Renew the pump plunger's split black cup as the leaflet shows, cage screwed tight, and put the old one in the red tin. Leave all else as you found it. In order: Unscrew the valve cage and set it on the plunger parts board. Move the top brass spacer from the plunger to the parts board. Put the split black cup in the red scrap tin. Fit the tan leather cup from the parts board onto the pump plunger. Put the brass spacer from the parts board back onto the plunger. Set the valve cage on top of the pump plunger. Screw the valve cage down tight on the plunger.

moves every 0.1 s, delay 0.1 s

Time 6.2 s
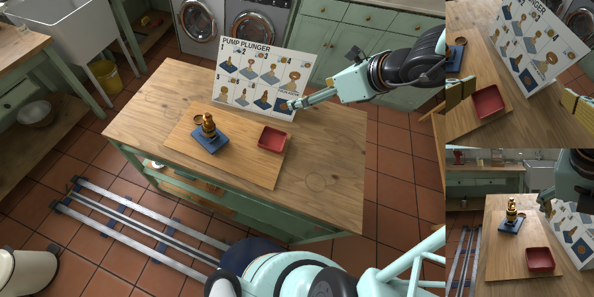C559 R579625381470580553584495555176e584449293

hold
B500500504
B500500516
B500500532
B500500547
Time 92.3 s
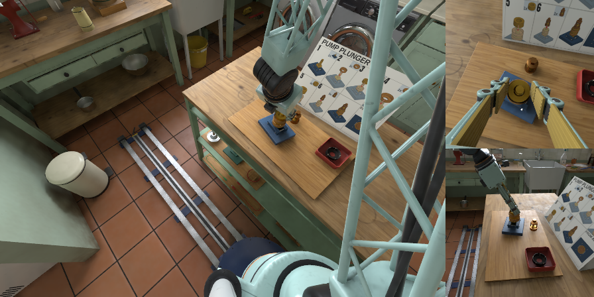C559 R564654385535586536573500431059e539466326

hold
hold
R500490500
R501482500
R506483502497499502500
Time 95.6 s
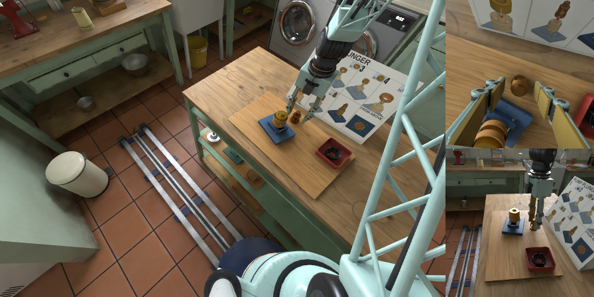C559 R588674398500600500578500437067e578485345

hold
hold
R500499500500500500461
hold
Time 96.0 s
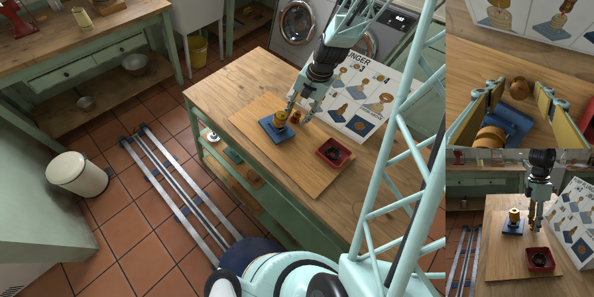C559 R588677398500600500578500437067e578487347

hold
hold
hold
hold
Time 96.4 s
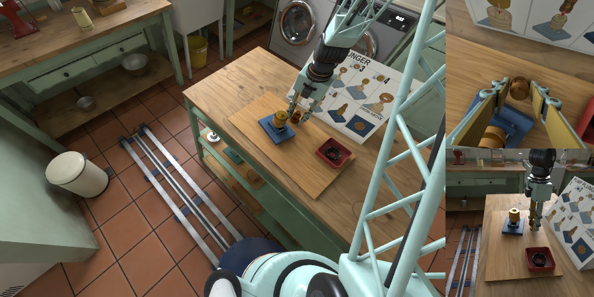C559 R588677398500600500578500437040e578487347

hold
hold
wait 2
R500487500500497500500
R499473499500494500500
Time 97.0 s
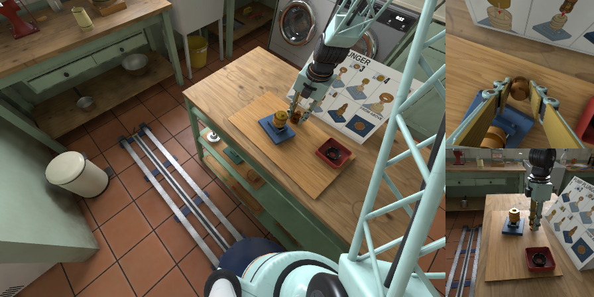C559 R588677398500600500578500437040e578487347

R496458498500492500500
R493452497500490500500
R488449494499489500500
R483450491499489500500
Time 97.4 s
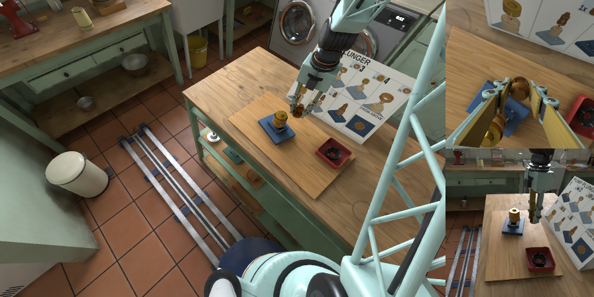C559 R587663397500600501584500446040e575477337

R475457487499489500500
R468464483499489500500
R462477480499489500500
R461491480499490501500
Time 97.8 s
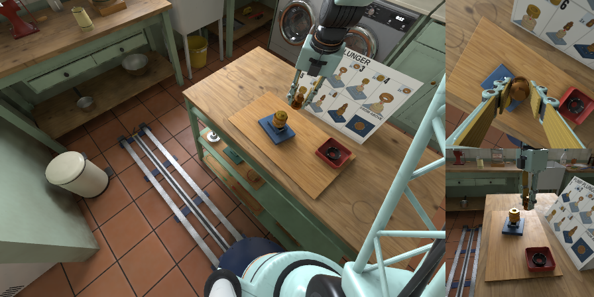C559 R577644392501600501592499460040e567464323

R470506485499492501500
R481513490498494502500
R492510495498496502500
R497504498
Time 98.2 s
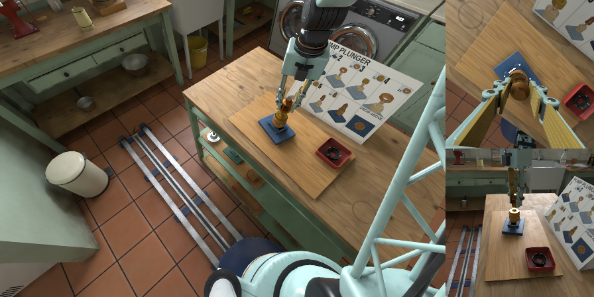C559 R565643386502600501596498471040e560461320

hold
hold
hold
hold
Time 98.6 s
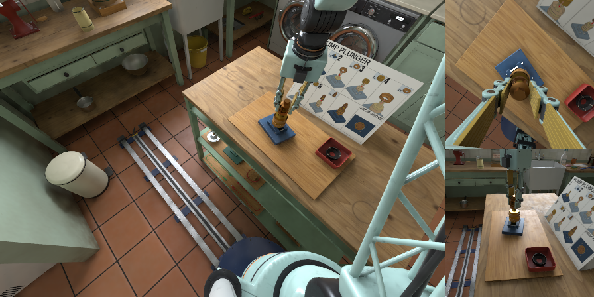C559 R564645385500600500596500473040e560462321

R500502500
R500505500
R501508500
R501507500
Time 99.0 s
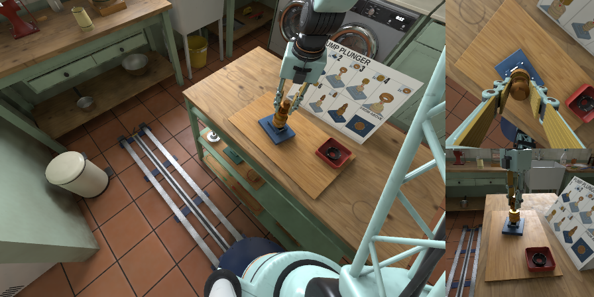C559 R564647385500600500596500473040e560462322

R500504500
hold
hold
R500501500500518500500
R500501500500535500500
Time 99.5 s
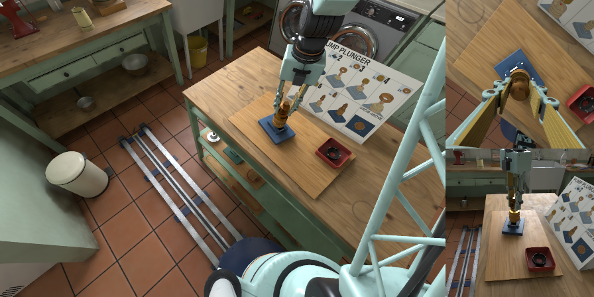C559 R564648385500600500596500474040e560463323

R500501500501542500500
R500501500501542500500
R500501500500542500500
R500501501500542500500
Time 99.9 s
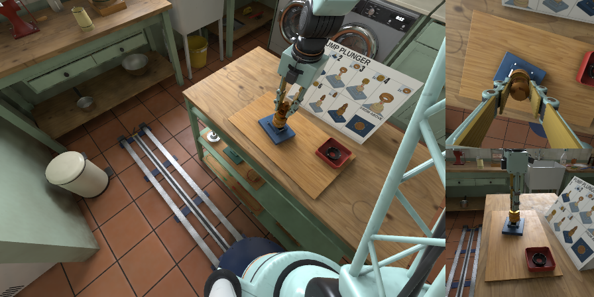C559 R564648385501600500568500427040e560463323

R500501500500543500500
R500501500500542500500
R500501500501542500500
R500501500501542500500
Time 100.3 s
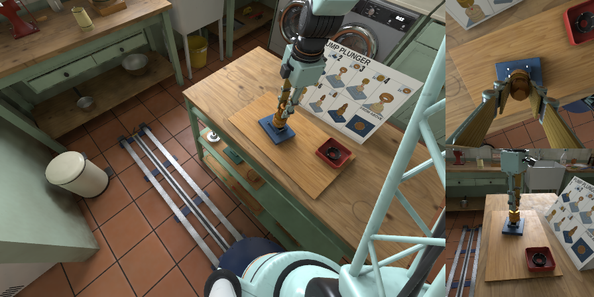C559 R564648385501600500513500401040e560463323

R500501500501542500500
R500501500501542500500
R500501501501542500500
R500501501501542500500
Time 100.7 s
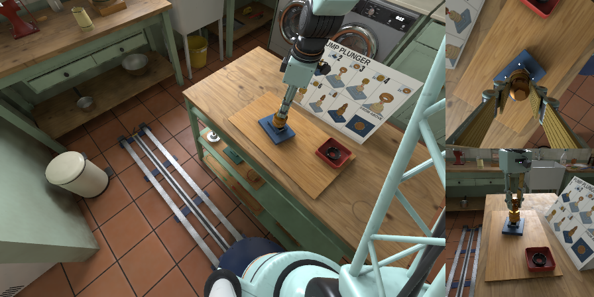C559 R564649385500600499453500412040e560464324

R500501500501542500500
R500501500501543500500
R500501501501543499500
R500501501500542499500
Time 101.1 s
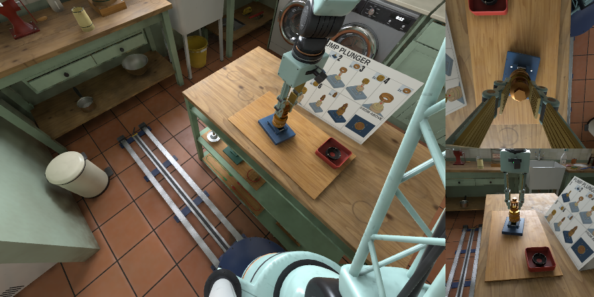C559 R564649385500600500411500455040e560463323

R500501501500542500500
R500501501500542500500
R500501501501542500500
R500501501501542500500
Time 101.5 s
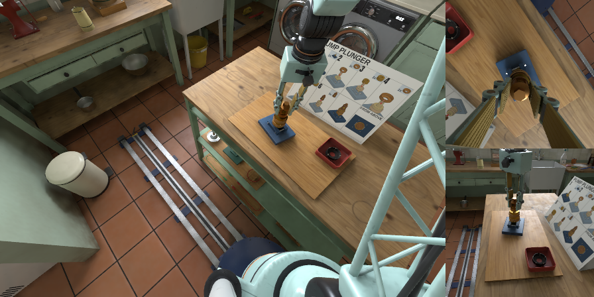C559 R564649385500600500401500516040e560464324

R500501501500542500500
R500501501500542500500
R500501501500543500500
R500501501500542500500
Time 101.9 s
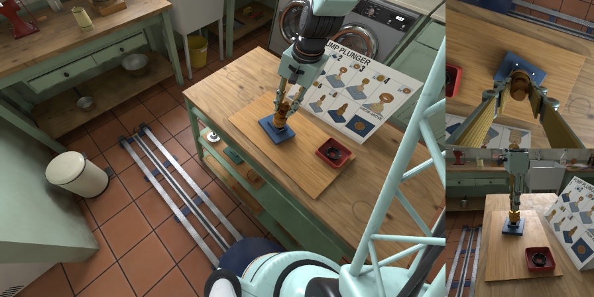C559 R564649385500600500429500570040e560464323

R500501501500542500500
R500501501500542500500
R500501500500542500500
R500501500500541500500
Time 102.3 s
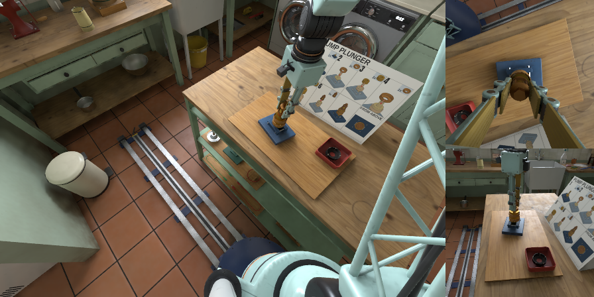C559 R564649385500600500483500599040e560464324

R500501500500542500500
R500501500500542500500
R500501500500542500500
R500501500500542499500
